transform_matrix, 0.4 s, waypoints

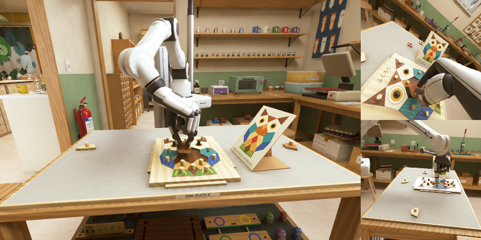R 644 -305 891, 0 1 -100, 55 83 1, 0, tips 21 52 177, 23 82 178, 10 64 91, -14 59 82, -31 59 74. Base. Camera 1107 -564 1119, -85 45 -27, 48 88 -1
matrix: -0.834 0.552 0.002 0.644 0.552 0.834 0.008 -0.305 0.003 0.008 -1.000 0.891; gripper: 0.000; thumb: 0.021 0.052 0.177; index: 0.023 0.082 0.178; middle: 0.010 0.064 0.091; ring: -0.014 0.059 0.082; little: -0.031 0.059 0.074
base: 0.000 0.000 0.000

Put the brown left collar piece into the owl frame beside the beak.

matrix: -0.824 0.567 0.004 0.644 0.567 0.824 0.001 -0.305 -0.003 0.004 -1.000 0.886; thumb: 0.022 0.059 0.175; index: 0.023 0.075 0.176; middle: 0.009 0.064 0.091; ring: -0.014 0.060 0.081; little: -0.030 0.059 0.074
